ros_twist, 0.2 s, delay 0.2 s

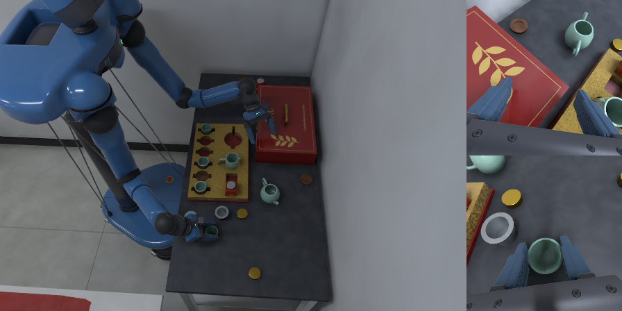R 436 -402 40, 68 21 -71, 29 -96 0, 48. L 621 7 133, 35 -54 -76, -84 -55 0, 94. Base. Camera 557 -911 1313, -4 56 -82, 100 6 -1

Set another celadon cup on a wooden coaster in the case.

right_twist: {linear: {x: -0.012, y: 0.040, z: 0.097}, angular: {x: -0.02, y: 0.00, z: 0.13}}
right_gripper: {position: 0.038}
left_twist: {linear: {x: 0.021, y: -0.102, z: 0.043}, angular: {x: -0.04, y: -0.02, z: 0.07}}
left_gripper: {position: 0.094}
cmd_vel: {linear: {x: 0.000, y: 0.000}, angular: {z: 0.00}}
